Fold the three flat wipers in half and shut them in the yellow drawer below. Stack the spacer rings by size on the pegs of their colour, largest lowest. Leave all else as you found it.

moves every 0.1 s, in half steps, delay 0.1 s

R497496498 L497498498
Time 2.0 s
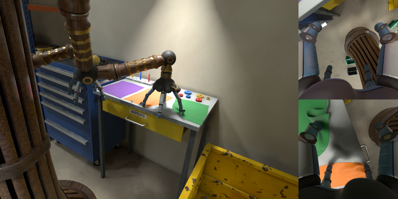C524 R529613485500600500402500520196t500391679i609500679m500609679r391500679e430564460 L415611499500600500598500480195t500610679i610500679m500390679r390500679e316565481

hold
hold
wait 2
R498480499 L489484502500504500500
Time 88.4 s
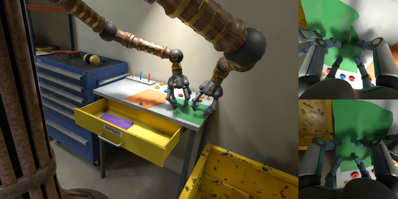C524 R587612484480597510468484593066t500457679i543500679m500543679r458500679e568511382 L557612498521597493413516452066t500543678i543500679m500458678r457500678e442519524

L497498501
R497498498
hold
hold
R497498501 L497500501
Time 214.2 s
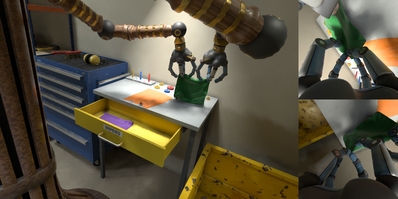C524 R593571497503596529514471595000t500498677i543500679m500518676r458500679e573503374 L560574523527593524478530407000t500504674i542500679m500485673r457500679e439517527

R482524476495500504500e497508493 L481524478496500502500
R482524476496500502500e496512495 L483524479495500504500
R480524475496500502500e496512495 L484524477495500504500
R482522476495500504500 L484522477495500504500
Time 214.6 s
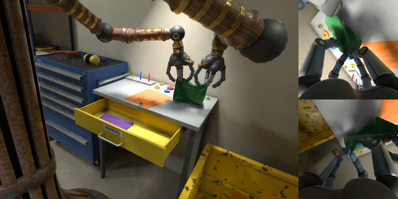C524 R590577492501597525514475596000t500498677i543500679m500518676r458500679e573505371 L557580518525595521477526406000t500504674i542500679m500485673r457500679e437521526

R482524476495500504500 L483522479495500504500
R482526476495500504500 L483522479494500501500
R480524475494500501500 L482522476494500501500
R480524475494500501500 L484522477495500504500
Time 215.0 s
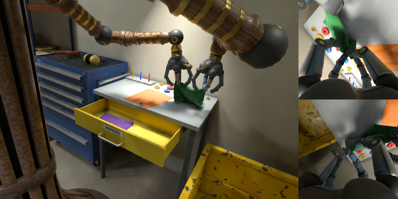C524 R586583487498598522515478596000t500498677i543500679m500518676r458500679e572508368 L554586512523596517477522405000t500504674i542500679m500485673r457500679e436525524

R482524476495500504500 L483522479495500504500e502506494
R483524475495500504500 L484522477496500502500e499508494
R482524476496500502500 L483522479496500502500e498512492
R479524477496500502500 L483522479495500504500e497512491
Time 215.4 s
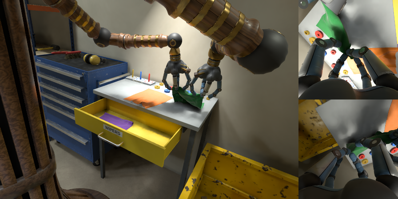C524 R583588481497598519515482597000t500498677i543500679m500518676r458500679e571511365 L551591507521597514476519405000t500504674i542500679m500485673r457500679e434528522

R482524476495500504500 L483522479493500503500e498512492
R483524475493500503500 L484522477
R483524475 L484522477496500502500
R482524476496500502500 L484522477495500504500
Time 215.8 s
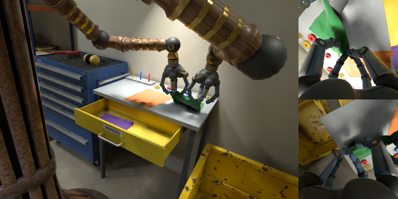C524 R579594476495599515516486598000t500498677i543500679m500518676r458500679e569514362 L547596502519598510476515404000t500504674i542500679m500485673r457500679e433531521

R480524475495500504500e495506497 L484522477495500504500
R482524476495500504500 L484524477495500504500
R482524476494500501500 L483524479496500502500
R482526476494500501500 L481522478494500501500
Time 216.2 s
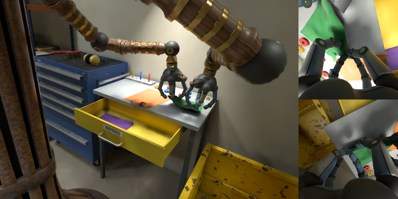C524 R576600470492599512516489598000t500498677i543500679m500518676r458500679e568516359 L544602497516599507476510404000t500504674i542500679m500485673r457500679e432534518

R482524476495500504500 L481522478493500503500
R480524475495500504500 L484522477495500504500
R483524475496500502500 L484520477496500502500e500508493
R483520475496500502500 L480518475496500502500e499508494
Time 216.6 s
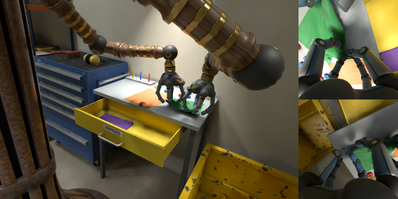C524 R572606465490599509516493598000t500498677i543500679m500518676r458500679e566519357 L541607492514599503475506403000t500504674i542500679m500485673r457500679e430538516

R480516472493500503500 L480514475495500504500e497510493
R476514470493500503500 L480510472495500504500e498510492
R478510471495500504500 L482508474493500503500e497508491
R482506476495500504500 L484506477e498506492
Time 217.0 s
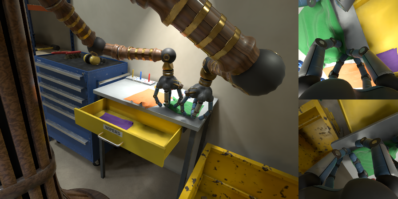C524 R568610459488599505516497599000t500498678i543500679m500518676r458500679e565521353 L537610486511599499475502403000t500504674i542500679m500485673r457500679e428540514

R486504481 L487506484496500502500
R492502490497498501500 L491502492
hold
L497498501
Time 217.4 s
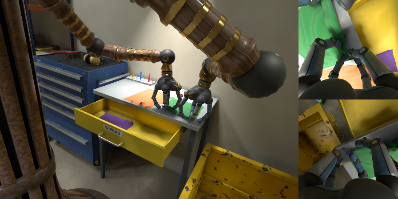C524 R566611455487599503516500599000t500498678i543500679m500518676r458500679e564522351 L535611483510599497475500403000t500504674i542500679m500485673r457500679e427542513

hold
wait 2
Rt500490503m500507501
Rt500489504
Rt500489504m500508502
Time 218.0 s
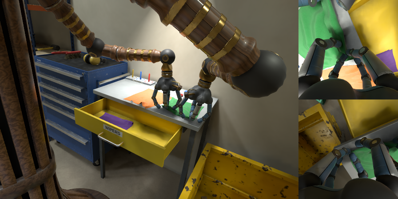C524 R566611455487599502516500599001t500497678i543500679m500518675r458500679e564522351 L535611483510599497475500403000t500504674i542500679m500485673r457500679e427542513

Rt500489503m500509502
Rt500489503m500510502
Rt500489503m500509502
Rt500488501
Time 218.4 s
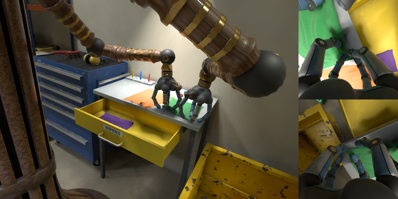C524 R566611455487599502516500599028t500481683i543500679m500529678r458500679e564522351 L535611483510599497475500403000t500504674i542500679m500485673r457500679e427542513

Rt500489501
Rt500491499
Rt500492498
Rt500492498
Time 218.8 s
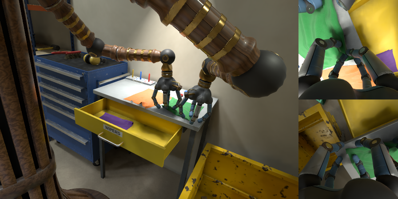C524 R566611455487599502516500599047t500467684i543500679m500534679r458500679e564522351 L535611483510599497475500403000t500504674i542500679m500485673r457500679e427541513

Rt500498497
Rt500503496 Lt500506502m500496504
Rt500504497 Lt500509501m500491503
Lt500510501
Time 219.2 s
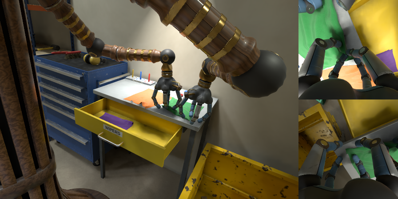C524 R566611455487599502516500599051t500463680i543500679m500534679r458500679e564522351 L535611483510599497475500403000t500505674i542500679m500485674r457500679e427541513

Lt500510501m500492501
Lt500511501m500491502
Lt500513502m500490502
Lt500514503m500490502
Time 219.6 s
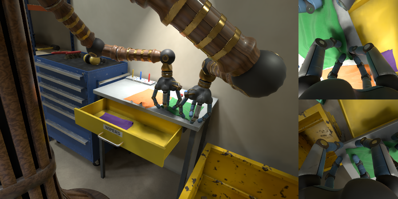C524 R566611455487599502516500599049t500465679i543500679m500534679r458500679e564522351 L535611483510599497475500403024t500518675i542500679m500475677r457500679e427542513

Lt500512503
Lm500497501
hold
hold
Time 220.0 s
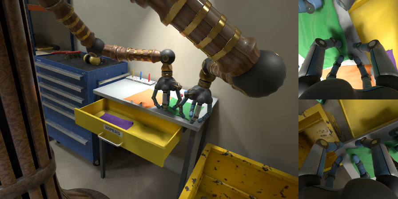C524 R566611455487599502516500599049t500465679i543500679m500534679r458500679e564522351 L535611483510599497475500403049t500534679i542500679m500466679r457500679e427542513

hold
hold
L497500501
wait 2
L498498499
hold
R496496499 L497496501
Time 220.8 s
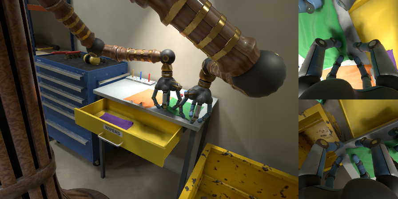C524 R566611455487599502516500599049t500465679i543500679m500534679r458500679e564522351 L535612483510599497475500403050t500535679i542500679m500465679r457500679e427542513

R496486499 L497488501
R498476499 L496476499
R501462498e512482500 L494464501
R501456498500502500500e514478500 L493458503
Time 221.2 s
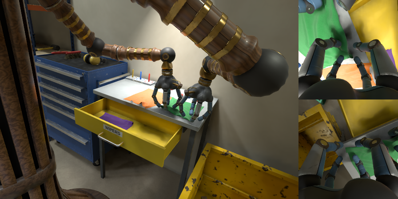C524 R566609455487599503516500599049t500465679i543500679m500534679r458500679e565521351 L535609483510599497475500403050t500535679i542500679m500465679r457500679e427541514

R504460501500508500500 L492460504500504500500
R509472504498514499500 L492468509502508501500
R516482508498520499500 L492480516502514501500
R518490509499524497500 L490488519502520501500e501478520
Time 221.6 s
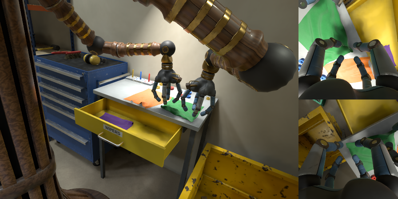C524 R569600456488599503523500597049t500465679i543500679m500534679r458500679e567518350 L534601485510599497471500404050t500535679i542500679m500465679r457500679e427539516

R521492509499526497500 L488492521502524501500
R521492509498526496500 L489490524501524503500
R519494508498524496500 L489492524501522503500
R519494508499524497500 L489494524500522500500
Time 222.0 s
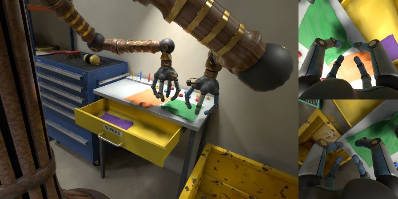C524 R574599458490599504542500591049t500465679i543500679m500534679r458500679e567518351 L532599490508600497455501411050t500535679i542500679m500465679r457500679e426535521

R521492509499524497500 L488494526500522500500
R521492509499524497500 L488492526501522503500
R519492510498526496500e505494518 L489492524501524503500
R521492509498526496500 L489492524502524501500
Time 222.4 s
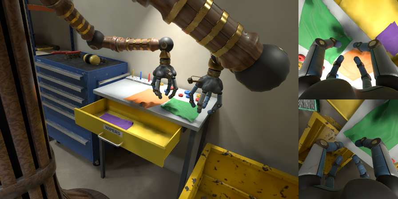C524 R579598460492600505558500581049t500465679i543500679m500534679r458500679e566519353 L530598495507600496440501420050t500535679i542500679m500465679r457500679e424532524

R521492509499524497500 L489492524502522501500e500478519
R519492508499524497500 L489492524502522501500
R521492509498524496500 L489492524501522503500
R521492509499524497500 L487494523501522503500
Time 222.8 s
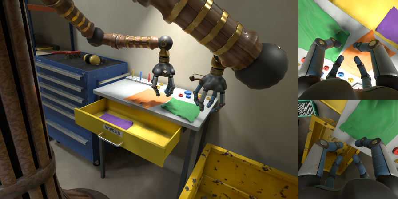C524 R584597462495600505573500569049t500465679i543500679m500534679r458500679e567518356 L529596501505600496427501432050t500535679i542500679m500465679r457500679e423528528

R514494507499520497500 L490494519502518501500
R509496504499514497500 L491494513500512500500
R503496502
R499496502500502500500 L496498502500502500500
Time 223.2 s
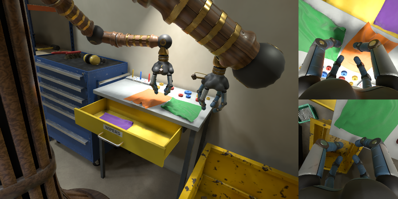C524 R588596463497600504581500558049t500465679i543500679m500534679r458500679e567518358 L527595505504600496419500441050t500535679i542500679m500465679r457500679e422526530

hold
hold
R493500503498496499500t500503500i543500505m500497500r456500506
R490502508499492497500t500502499i603500479m500496499r397500479
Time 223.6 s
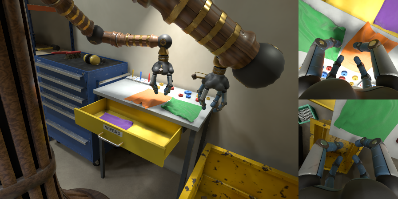C524 R588596463497600504581500558049t500465679i544500680m500534679r456500679e567518358 L527595505504600496419500442050t500535679i542500679m500465679r457500679e422526531

R488504514501490498500t500509496i590500479m500486494r410500480
R486506517500486500500t500501500i557500472m500499500r443500473
R482508520498484499500t500505498i514500489m500493497r485500489
R483508518498486499500t500497502i508500493m500505503r493500494e505492529
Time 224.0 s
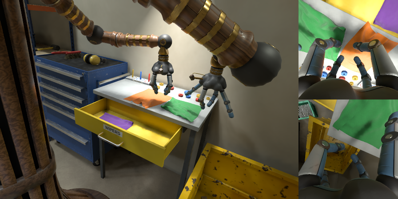C524 R586597466497600504575500566037t500471677i639500664m500527677r359500661e567518361 L527595505504600496419500442050t500535679i542500679m500465679r457500679e422526531

R485508519499486497500t500501500m500498500r498500498
R485508519499484497500t500505498i502500498m500492497r504500504
R482508520498484499500t500499500i505500496m500501500r499500499
R482508520500486500500t500497502m500506502r498500498
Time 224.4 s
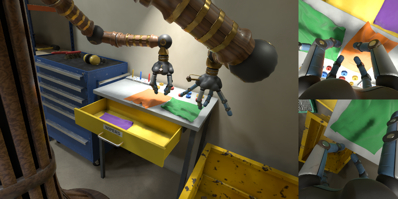C524 R583600471498600502567500574029t500474676i640500663m500523675r357500660e567517366 L527595505504600496419500442050t500535679i542500679m500465679r457500679e422526531

R483508518500486500500i508500493
R483508518499484497500i505500496m500504502
R485510519499484497500i502500498
R487512516498486499500
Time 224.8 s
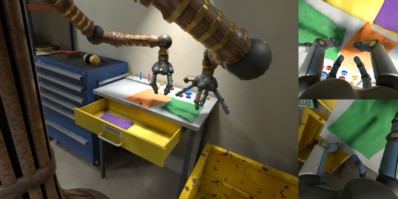C524 R580602475499600501558500581041t500469679i646500658m500530678r354500657e567517370 L527595505504600496419500442050t500535679i542500679m500465679r457500679e422526531

R488518511500492500500
R492524509501496498500
R493530507e492506519
R495532504500500500500
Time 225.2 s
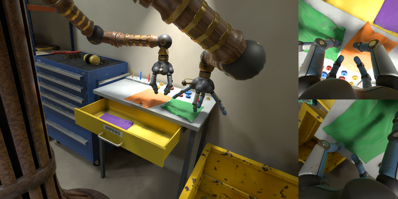C524 R578607478499600501553500585042t500469679i646500658m500530679r354500657e566519374 L527595505504600496419500442050t500535679i542500679m500465679r457500679e422526531

R494526501
R494518501
R497508501
hold
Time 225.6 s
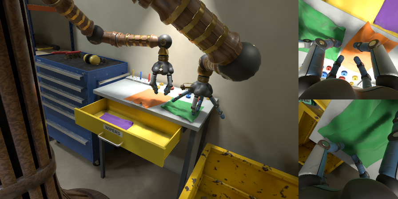C524 R578613478499600501553500585042t500469679i646500658m500530679r354500657e564520376 L527596505504600496419500442050t500535679i542500679m500465679r457500679e422526531

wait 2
R498500499
R498502499
R497502501
R496502499
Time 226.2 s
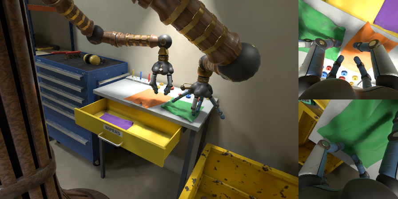C524 R578613478499600501553500585042t500469679i646500658m500530679r354500657e564521376 L527595505504600496419500442050t500535679i542500679m500465679r457500679e422526531

R497502498
R498502499
hold
R498500499
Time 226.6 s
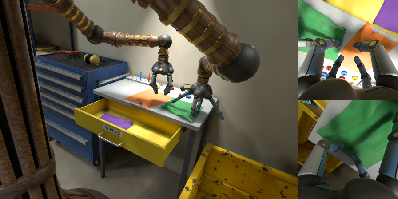C524 R578614478499600501553500585041t500469679i646500658m500530679r354500657e564521376 L527595505504600496419500442050t500535679i542500679m500465679r457500679e422526531

R498502499
hold
Rt500501500
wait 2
R498500499t500505500m500495500
hold
Rt500506500m500495500
Rt500505500m500494500
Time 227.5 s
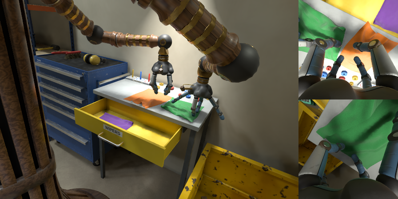C524 R578614478499600501553500585036t500473679i646500658m500528679r354500657e564521376 L527596505504600496419500442050t500535679i542500679m500465679r457500679e422526531

Rt500505500m500494500
Rt500506499m500499499
Rt500506500
Rt500505500
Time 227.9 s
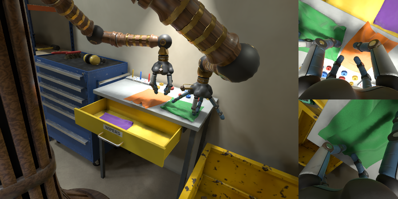C524 R578614479499600501553499585027t500479679i646500658m500526680r354500657e564521376 L527595505504600496419500442050t500535679i542500679m500465679r457500679e422526531

Rt500505500
Rt500506500
Rt500506500
R497502498t500506500
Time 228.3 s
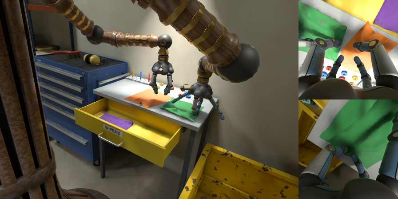C524 R578614478499600501553499585022t500486679i646500658m500527679r354500657e564521376 L527595505504600496419500442050t500535679i542500679m500465679r457500679e422526531

Rt500506499
Rt500507499
Rt500508500
Rt500507500
